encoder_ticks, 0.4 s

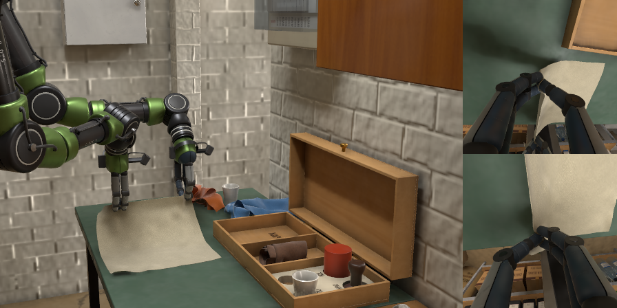R joints -43 2 92 28 -70 129, 374 109 105, 0 -5 -100, 0 -100 5, 0, tips 0 -5 145, 12 4 147, -12 4 147. L joints -1 15 75 45 -88 92, 561 122 109, 0 -9 -100, 3 -100 9, 0, tips 0 4 146, 12 -4 147, -12 -4 147. Torso joints 773. Base. Camera 109 -1396 586, 35 91 -23, 93 -36 0
1562,2074,3100,2367,1253,3515,0,0,-5,145,12,4,147,-12,4,147,2037,2218,2905,2562,1046,3096,0,0,4,146,12,-4,147,-12,-4,147,773,0,0,2048

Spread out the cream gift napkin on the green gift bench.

1562,2074,3146,2360,1212,3537,0,0,20,131,12,-15,137,-12,-16,137,2037,2215,2954,2562,1014,3129,0,0,-21,131,12,17,136,-12,16,137,749,0,0,2048
